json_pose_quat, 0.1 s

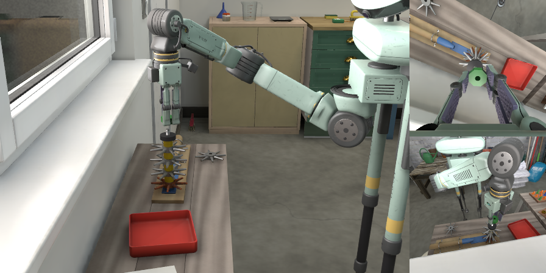R 739 161 236, 0 0 -100, -49 87 0, 34. Base. Camera 521 1411 644, 9 -93 -35, -100 -9 0
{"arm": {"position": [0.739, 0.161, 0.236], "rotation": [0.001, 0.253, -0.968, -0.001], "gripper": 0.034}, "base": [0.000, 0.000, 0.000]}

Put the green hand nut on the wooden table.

{"arm": {"position": [0.732, 0.182, 0.237], "rotation": [0.000, 0.067, -0.998, -0.001], "gripper": 0.029}}
